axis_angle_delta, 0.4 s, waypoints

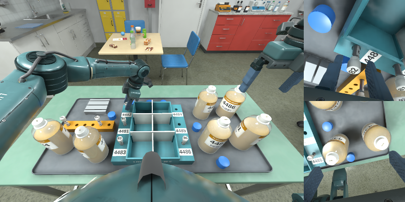R 382 -329 315, 0 0 -100, -1 -100 0, 110. L 528 127 90, -11 39 -91, -96 -27 0, 38. Base. Head 0 45. Camera 111 0 530, 71 0 -71, 0 -100 0

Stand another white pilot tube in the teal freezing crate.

right position: 0.0 0.0 0.0; rotation: 0.21 -0.37 0.90 0.4
left position: -0.9 1.5 4.6; rotation: -0.93 -0.21 -0.29 5.2
base: -0.1 0.0 0.0
head: 0.4 -0.1
